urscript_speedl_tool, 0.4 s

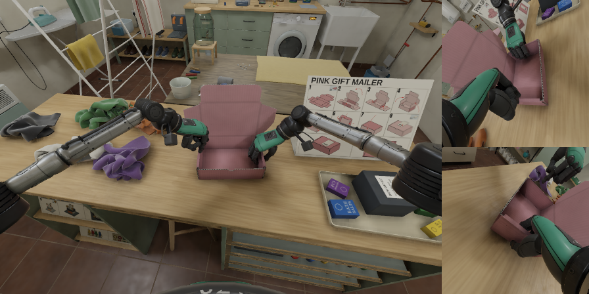R 154 552 438, 0 100 0, -100 0 -7, 3, tips 16 45 122, 20 63 124, 4 63 123, -12 63 120, -28 63 109. L -72 465 417, 3 100 2, -89 3 -46, 0, tips 22 -44 81, 17 -48 125, 6 -44 75, -10 -40 66, -23 -39 60. Base. Head 0 46. Camera 572, 0 73 68, 100 0 0

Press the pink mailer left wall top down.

speedl(in_tool([0.000, 0.000, 0.000, 0.00, 0.00, 0.00]), a=5) # right
rq_move(255) # right
set_thumb([0.000, 0.000, 0.000]) # right
set_index([0.000, 0.000, 0.000]) # right
set_middle([0.000, 0.000, 0.000]) # right
set_ring([0.000, 0.000, 0.000]) # right
set_little([0.000, 0.000, 0.000]) # right
speedl(in_tool([-0.031, -0.010, 0.065, 0.00, 0.01, 0.04]), a=5) # left
rq_move(255) # left
set_thumb([0.000, 0.000, 0.000]) # left
set_index([0.000, 0.000, 0.000]) # left
set_middle([0.000, 0.000, 0.000]) # left
set_ring([0.000, 0.000, 0.000]) # left
set_little([0.000, 0.000, 0.000]) # left
set_base([0.000, 0.000, 0.000])
set_head([0.00, 0.00])
